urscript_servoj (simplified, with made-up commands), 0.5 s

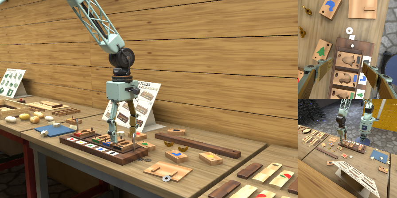R joints 11 44 98 0 38 77, 830 -148 930, 1 0 -100, -100 -4 -1, 106. Torso joints 146. Base. Camera -4 -1063 1306, 73 66 -17, 67 -74 -1
servoj([0.1844, 0.7691, 1.7019, 0.0059, 0.6653, 1.3390])
rq_move(101)
set_torso([0.146])
set_base([0.000, 0.000, 0.0000])

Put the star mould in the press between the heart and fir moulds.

servoj([0.0333, 0.7639, 1.6421, -0.0041, 0.7342, 1.2102])
